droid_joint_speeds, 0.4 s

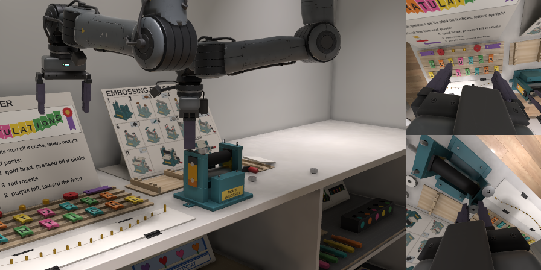R joints -7 5 -63 96 69 -86 128, 217 -1 156, 0 0 -100, -72 69 0, 24. L joints -9 0 1 112 -2 -97 -15, 400 246 252, 10 0 -99, -29 -96 -3, 94. Torso joints 786. Base. Camera -635 790 413, 70 -69 -20, -70 -71 1

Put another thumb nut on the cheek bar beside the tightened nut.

[-0.01, -0.04, 0.02, -0.02, 0.13, 0.02, 0.18, 0.59, 0.00, 0.00, 0.00, 0.00, 0.00, 0.00, 0.00, 0.00, 0.000, 0.000, 0.000, 0.000]
